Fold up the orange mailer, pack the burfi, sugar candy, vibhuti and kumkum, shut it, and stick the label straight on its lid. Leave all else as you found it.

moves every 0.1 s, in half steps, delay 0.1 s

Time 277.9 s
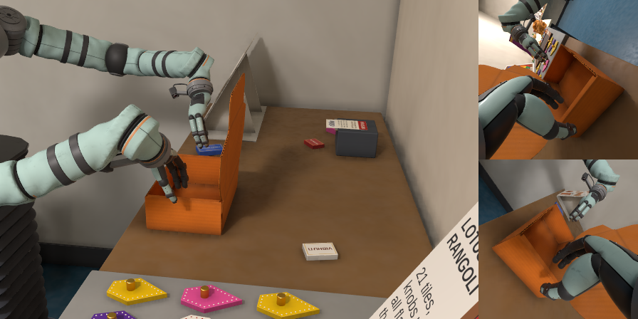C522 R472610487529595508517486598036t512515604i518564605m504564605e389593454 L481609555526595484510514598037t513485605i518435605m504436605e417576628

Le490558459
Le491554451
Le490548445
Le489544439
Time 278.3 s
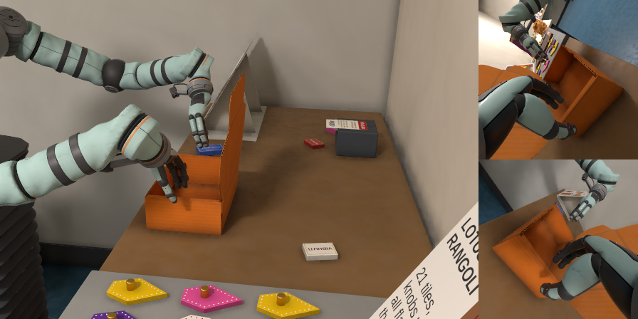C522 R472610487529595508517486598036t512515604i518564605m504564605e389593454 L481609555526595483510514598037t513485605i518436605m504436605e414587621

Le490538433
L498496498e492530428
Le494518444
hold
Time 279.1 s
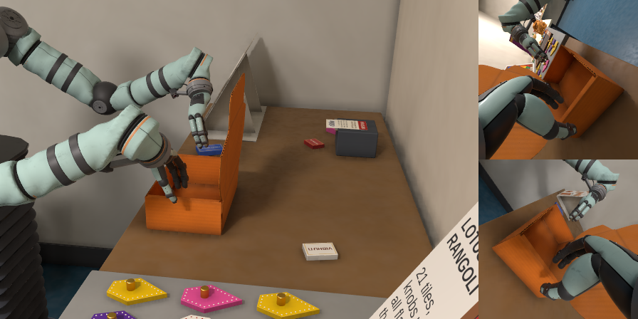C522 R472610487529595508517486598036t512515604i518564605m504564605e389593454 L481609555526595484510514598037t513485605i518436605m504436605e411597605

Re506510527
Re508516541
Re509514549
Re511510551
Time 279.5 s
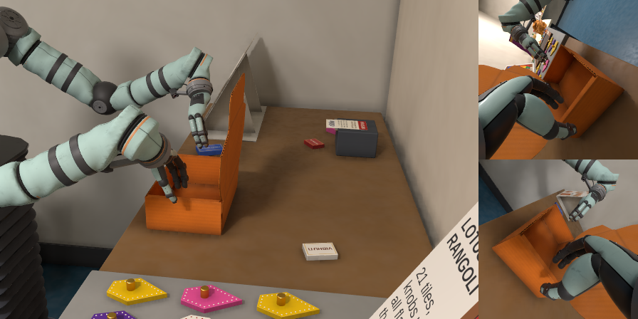C522 R472610487530595509517486598036t512515604i518564605m504564605e390596459 L481609555526595484510514599037t513485605i518436605m504436605e411597605

Re509504537
L498498500
hold
hold
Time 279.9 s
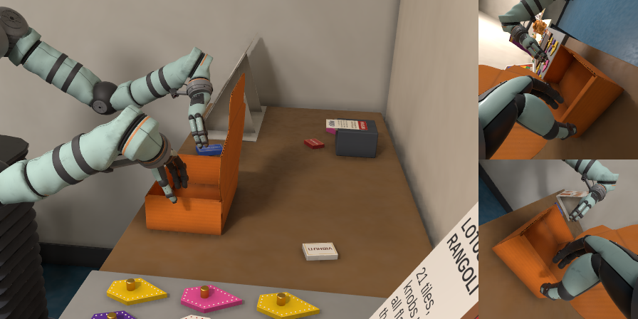C522 R472610487529595508517486598036t512515604i518564605m504564605e391598466 L481609555526595484510514598037t513485605i518436605m504436605e411597605

R486464488502508500500 L484462498496494503500
R475436477504516499500 L467430497490486503500
R472436474506524499500 L444438492487478506500
R474446471510530501500e488508484 L426458488483472508500t500503499i500498500m500497500e462546514
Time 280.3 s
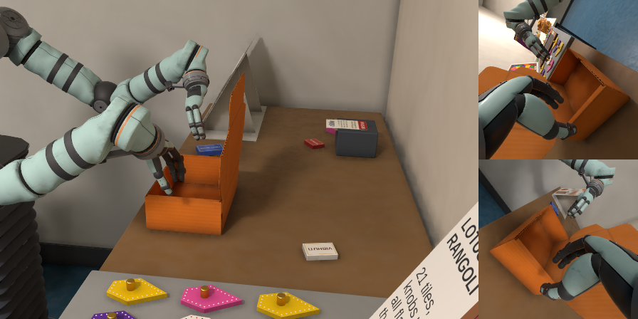C522 R470603484530595508523485596036t512515604i518564605m504564605e390598463 L478602554526595482505517598037t513485605i518436605m504436605e410598607

R475452469510532501500 L418470490481470509500i500497500e453554509
R477454469508534501500 L418476490481470509500t500502500i500498500e449552507
R477456469510534501500 L417478488479470509500t500506500i500494500m500494500e448546505
R477456467510534501500t501497500i500503500m500503500 L415476486479470509500t500503500i500498500m500498500e450542501
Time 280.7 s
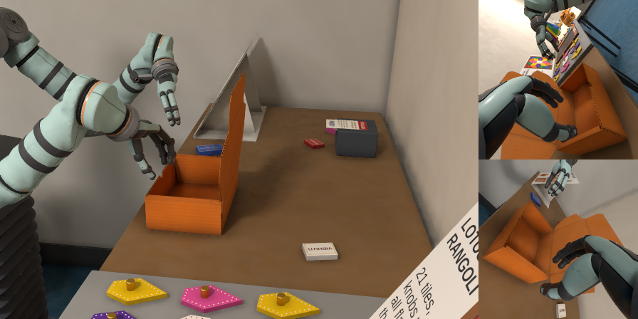C522 R465592477532595506546479586036t512515604i518564605m504564605e386600459 L461595552525594476482529594042t512488604i518433605m504433605e401608610

R477456465508534501500 L415476488481470509500t500507500i500493500m500493500e451540495
R477458465508534499500 L415478488481470511500t500502500i500498500m500498500e452536491
R477458465510534499500t500496500i500504500m500504500 L415478488479470511500t500507500i500493500m500493500e452532487
R479456467510532501500t500497500i500502500m500502500 L422478489481472509500t500511500i500490500m500490500e461524495
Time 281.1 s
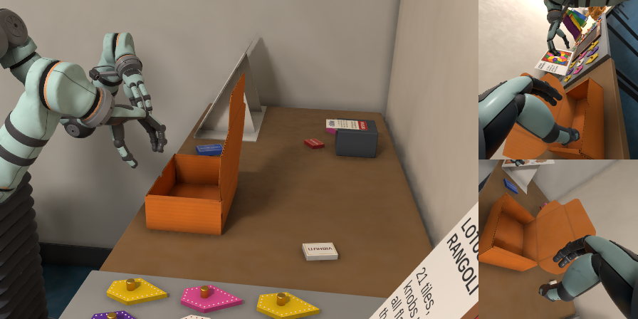C522 R460583470533594504567473570041t513512604i518566605m504567605e383601454 L443590549526591468459540582053t512493604i518428605m504427605e389617609

R483454464508532501500t500494500i500506500m500506500 L451484493489484506500e480510503
R489452465508534501500t500498500i500502500m500502500 Le494502503
R495452468510534501500t500493500i500507500m500506500
R502450471508534499500t500498500i500502500m500502500
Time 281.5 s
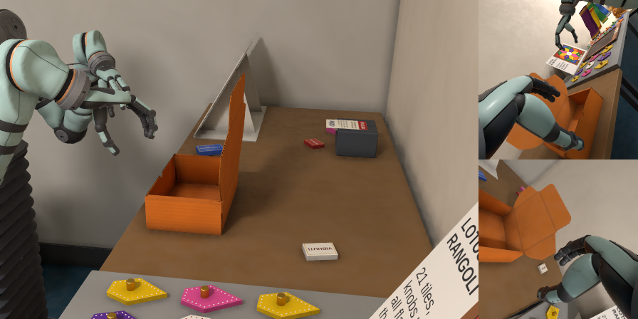C522 R456574462534594503582469548051t513508604i518571605m504571605e382598449 L433587547527589464447545571073t512504604i518418605m503418605e384620609

R508450473508534499500t500493500i500506500m500506500
R515450476508534501500t500498500i500501500m500502500
R523452480508534501500t500493500i500506500m500507500e531464508
R530452484508534499500t500498500i500502500m500502500
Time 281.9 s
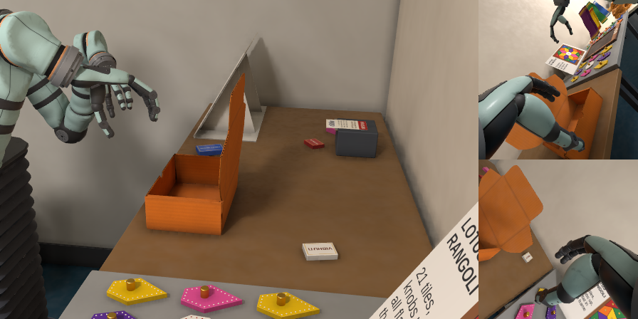C522 R459564455534594501591467523061t513502604i518576605m503576605e385592446 L433588547527589463447545572074t512504604i518418605m503418605e384620609

R532452485508534499500t500494500i500507500m500507500
R530456486508532499500t500493500i500507500m500507500
R517472492504520499500i500506500m500507500
hold
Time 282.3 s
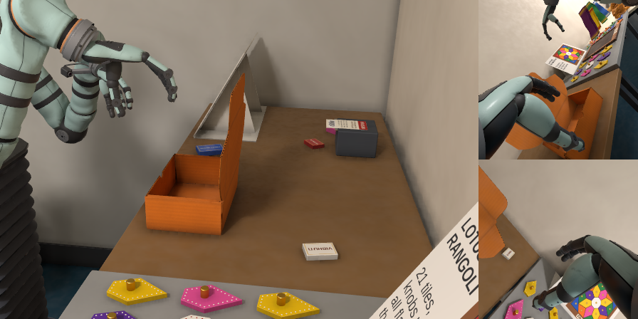C522 R466554451534594499594466497075t513496604i518584605m503583605e392583448 L433588547527589463447545572074t512504604i518418605m503418605e384620609

hold
R496496503500500498500
hold
hold
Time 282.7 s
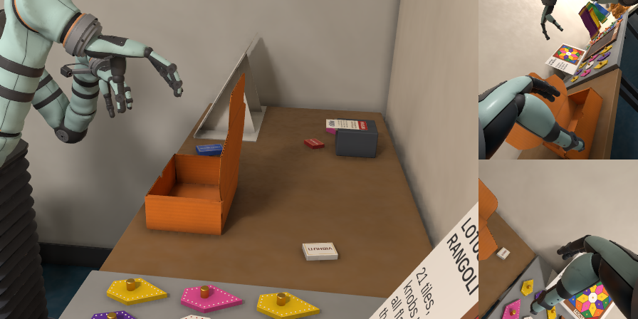C522 R466553451534594498594466494080t513492604i518586605m503587605e393582448 L433588547527589463447545572074t512504604i518418605m503418605e384620609

B500502506
B500505517
R499496504 B500508529
B500511540
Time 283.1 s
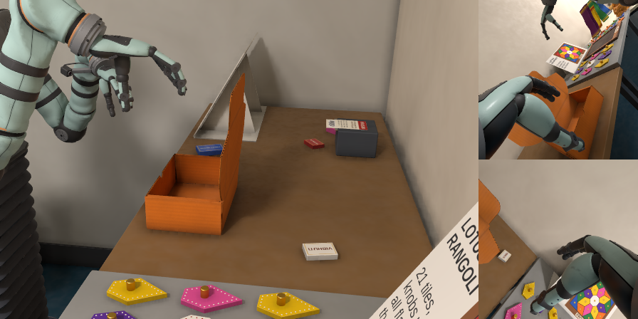C522 R469553455534594499594466496080t513492604i518586605m503587605e395582451 L433588550527589464445545571074t512504604i518418605m503418605e383620612

B500514550
B500516558
L496496502 B500518565
B500520571
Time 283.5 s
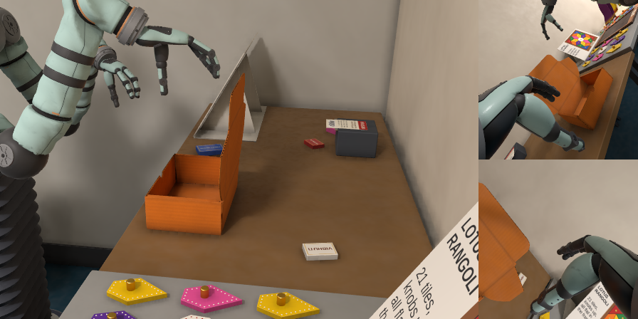C522 R481553484534594504593466510080t513492604i518586605m503587605e409582469 L432588573532589469435545562074t512504604i518418605m503418605e373620626

B499521575
B499521577
B500521576
B500520574
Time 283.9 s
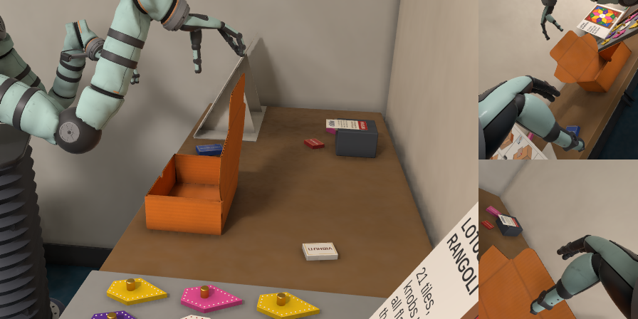C522 R492553531532594511589466531080t513492604i518586605m503587605e424582500 L423588606539589477423545545074t512504604i518418605m503418605e354620645

B499519569
B499518563
B500515555
B500513546
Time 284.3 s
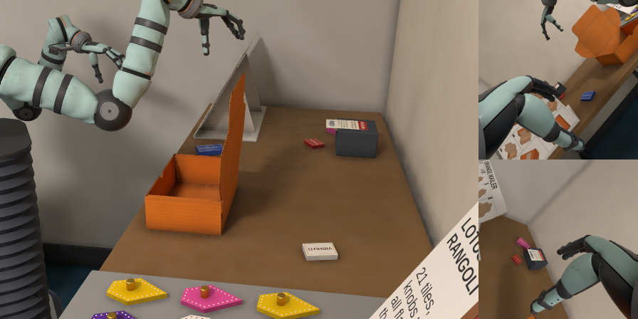C522 R492553576529594518580466549080t513492604i518586605m503587605e432582532 L408588635543589485415545528074t512504604i518418605m503418605e333620658

B500510536
B500506525
B500503512
B503501503
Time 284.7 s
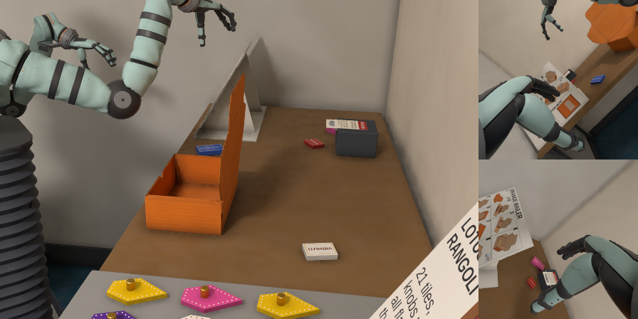C522 R487553600527594521574466558080t513492604i518586605m503587605e434582549 L398588650544589490413545518074t512504604i518418605m503418605e320620663

B510499500
B519497499
B528496499
B536495500
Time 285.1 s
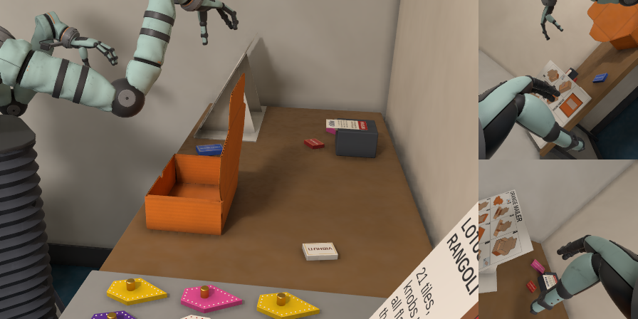C522 R490552602527594521573465558080t513492604i518586605m503587605e438582552 L401587651545589491413545518074t512504604i518418605m503418605e324620665

B543494500
B550493500
B555492500
B559491500
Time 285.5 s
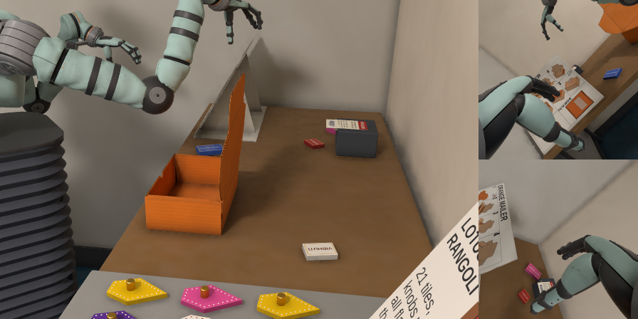C522 R508553611527594521574466558080t513492604i518586605m503587605e455582560 L418587660544589491413545518074t512504604i518418605m503418605e341620674

B561491499
B562492499
B561492500
B558492500
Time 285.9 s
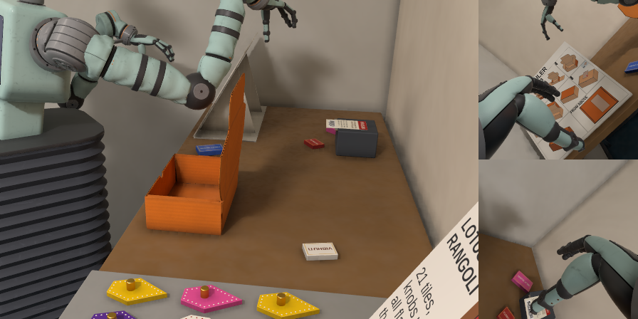C522 R533553622527594521574466558080t513492604i518586605m503587605e479582572 L443588671544589491413545518074t512504604i518418605m503418605e365620685

B554492500
B550493500
B544494500
B536495500
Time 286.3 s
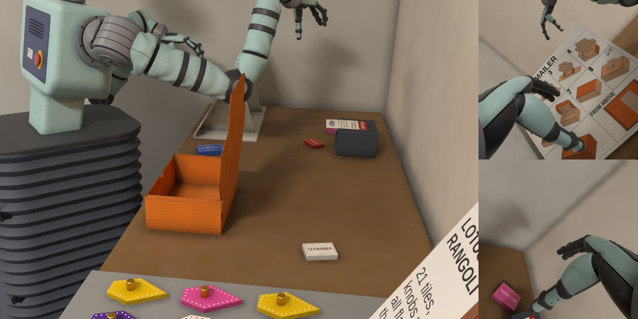C522 R555553633527594521574466558080t513492604i518586605m503587605e501582582 L465588682544589491413545518074t512504604i518418605m503418605e387620696

B527496500
B518498500
B508499500
hold
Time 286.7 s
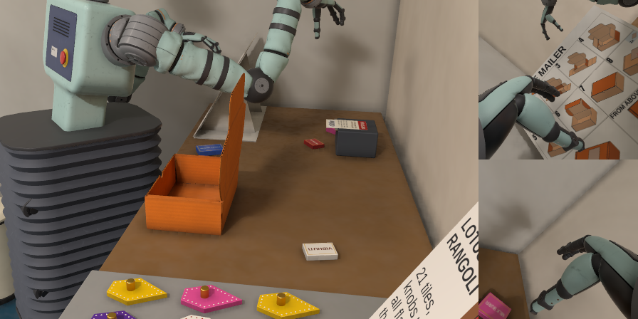C522 R566553639527594521574466558080t513492604i518586605m503587605e512582588 L477588688544589491412545518074t512504604i518418605m503418605e398620701

hold
hold
hold
hold
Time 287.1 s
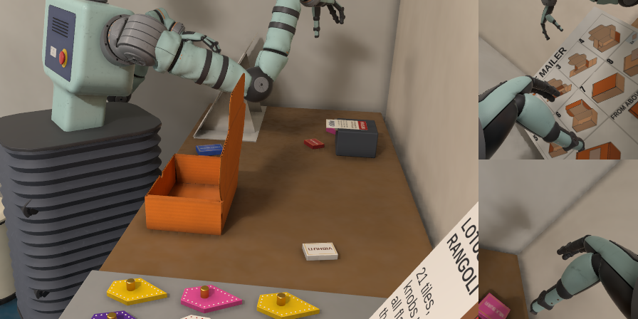C522 R565552638527594521574466558080t513492604i518586605m503587605e513582588 L476587687544589491413545518074t512504604i518418605m503418605e399620701

hold
hold
R514534507496500507500
R534574518489502512500
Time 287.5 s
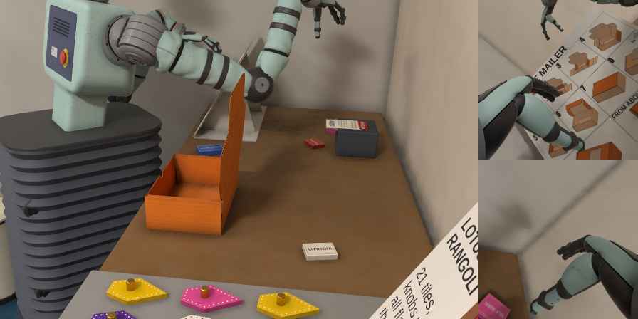C522 R566553639527594521574466558080t513492604i518586605m503587605e513582588 L477588688544589491413545518074t512504604i518418605m503418605e399620701

R540588522488502514500
R539588521488500514500
R537588520488500514500
R534588521490502515500
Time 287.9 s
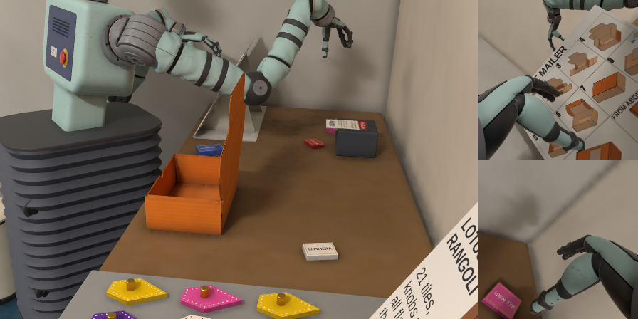C522 R574571643517598513577479560080t513492604i518586605m503587605e511585588 L477588688544589491413545518074t512504604i518418605m503418605e399620701

R531590518488502514500
R529592517489502512500
R523594513491502511500
R516596508491500511500
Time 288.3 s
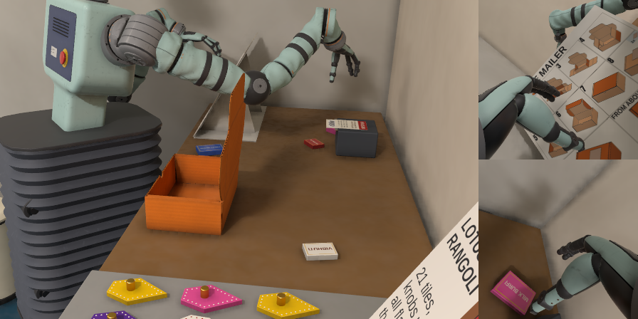C522 R582592647505600504579493560080t513492604i518586605m503587605e511585591 L476588688544589491413545518074t512504604i518418605m503418605e399620701

R507598504
R500590500
R497554498
R496516499
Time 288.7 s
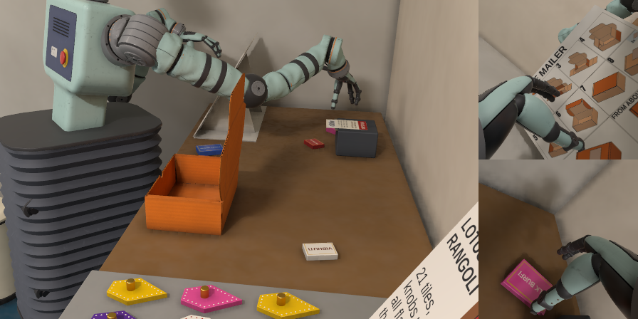C522 R584614648500600500580500561080t513492604i518586605m503587605e509588591 L477588688544589491413545518074t512504604i518418605m503418605e399620701

hold
hold
hold
hold
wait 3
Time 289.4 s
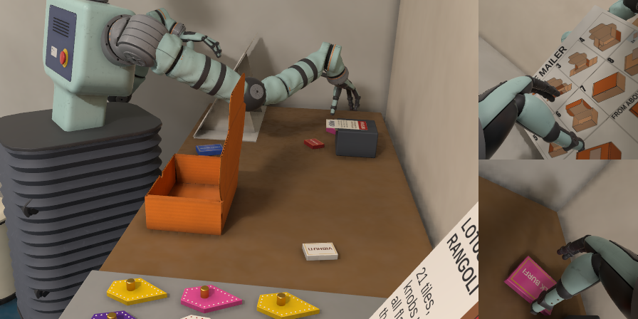C522 R584616648501600500580500561080t513492604i518586605m503587605e508589591 L476588688544589491413545518074t512504604i518418605m503418605e399620701

R496536502
R498574503500498500500
R499572502
R498550499
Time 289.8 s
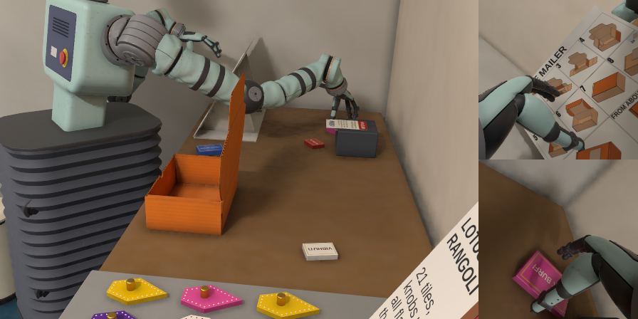C522 R584627649500600500579500561080t513492604i518586605m503587605e507591591 L476588688544589491413545518074t512504604i518418605m503418605e399620701

R496524499
R496504499
hold
Rt500504500i499499500m500498500
Rt500506500i499497500m500495500
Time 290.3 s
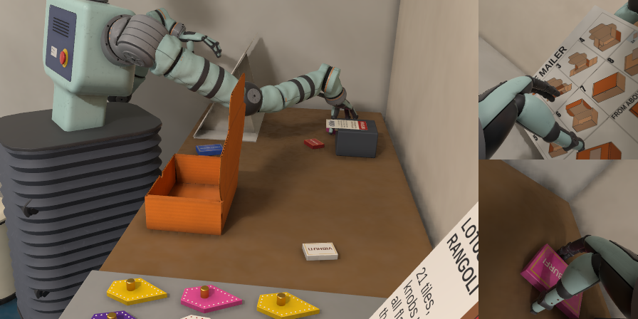C522 R584632649500600500579500561080t513492604i518586605m503587605e506592591 L476588688544589491413545518074t512504604i518418605m503418605e399620701

Ri500497500
Rt500505500i500496500m500495500
Rt500505500i500496500m500495500
Rt500506500i500496500m500495500
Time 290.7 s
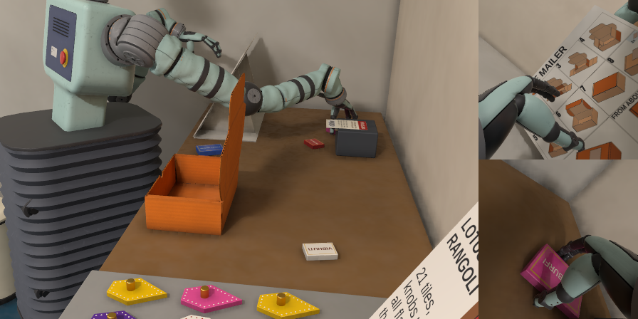C522 R584632649500600500579500561068t513500604i518581606m503581605e506592591 L476588688544589491413545518074t512504604i518418605m503418605e399620701

Rt500506500i500496500m500495500
Rt500506500i500496500m500495500
Rt500505500i500496500m500495500
Rt500505500i500496500m500495500
R497492498t500499500i500496500m500500499
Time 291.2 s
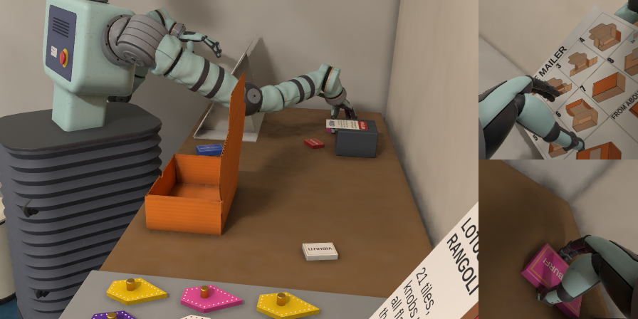C522 R584632649500600500579500561055t513506604i518575606m504574605e506592591 L476588688544589491413545518074t512504604i518418605m503418605e399620701

R497472498t500504500i500499500m500499500
R498446499t500511500i500496500m500497500
R497422501t501518499i500492500m500495500
R496402499t501518498i500490500m500494499
